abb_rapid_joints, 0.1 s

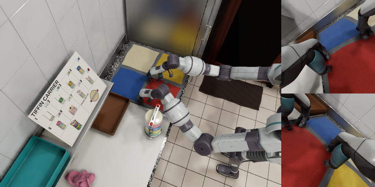R joints 72 15 -29 78 26 -76 11, 915 -97 21, 0 0 -100, 97 25 0, 36, tips 21 31 153, 30 89 155, 6 86 154. L joints 70 12 -29 80 13 -81 28, 914 104 20, 1 0 -100, -100 -5 -1, 28, tips 22 -35 152, 30 -83 154, 6 -84 153. Torso joints 448. Base. Camera 622 889 1519, 20 -47 -86, -92 -39 0
T_ROB_R: MoveAbsJ [71.8,14.6,-29.2,78.0,26.0,-76.1,11.0], vmax, fine, tool0;
T_ROB_R: g_MoveTo 36.1;
T_ROB_R: Set_thumb [21.2,30.9,153.2];
T_ROB_R: Set_index [30.1,88.6,155.1];
T_ROB_R: Set_middle [6.0,86.1,154.3];
T_ROB_L: MoveAbsJ [70.4,12.3,-28.7,79.9,12.6,-81.1,28.3], vmax, fine, tool0;
T_ROB_L: g_MoveTo 28.2;
T_ROB_L: Set_thumb [21.5,-35.0,152.2];
T_ROB_L: Set_index [29.5,-82.9,154.0];
T_ROB_L: Set_middle [6.1,-84.2,153.4];
Set_torso [447.7];
Set_base [0.0,0.0,0.0];

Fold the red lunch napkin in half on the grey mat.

T_ROB_R: MoveAbsJ [71.5,14.8,-29.3,78.3,26.0,-76.5,11.1], vmax, fine, tool0;
T_ROB_R: g_MoveTo 29.7;
T_ROB_R: Set_thumb [21.0,34.8,153.2];
T_ROB_R: Set_index [30.1,86.6,154.6];
T_ROB_R: Set_middle [6.0,81.2,154.3];
T_ROB_L: MoveAbsJ [69.9,12.4,-28.7,80.5,12.4,-81.1,28.5], vmax, fine, tool0;
T_ROB_L: g_MoveTo 7.1;
T_ROB_L: Set_thumb [22.4,-49.3,149.4];
T_ROB_L: Set_index [29.5,-73.6,151.9];
T_ROB_L: Set_middle [6.0,-79.4,152.5];
Set_base [0.1,0.1,0.0];
